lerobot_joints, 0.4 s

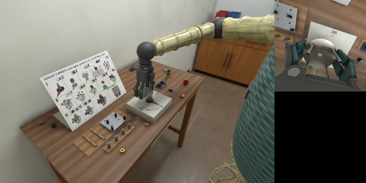R joints 71 47 93 118 73 86 71, 622 -136 133, 1 0 -100, 0 -100 0, 90. Torso joints 839. Base. Camera 221 436 648, 50 -63 -59, -79 -62 0
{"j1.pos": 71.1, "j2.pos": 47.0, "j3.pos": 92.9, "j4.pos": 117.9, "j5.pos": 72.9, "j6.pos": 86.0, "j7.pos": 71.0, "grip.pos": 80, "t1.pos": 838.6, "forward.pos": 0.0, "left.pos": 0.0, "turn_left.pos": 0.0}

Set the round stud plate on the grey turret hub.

{"j1.pos": 70.5, "j2.pos": 51.2, "j3.pos": 91.9, "j4.pos": 119.0, "j5.pos": 72.5, "j6.pos": 84.4, "j7.pos": 68.3, "grip.pos": 71, "t1.pos": 839.5, "forward.pos": 0.0, "left.pos": 0.0, "turn_left.pos": 0.0}
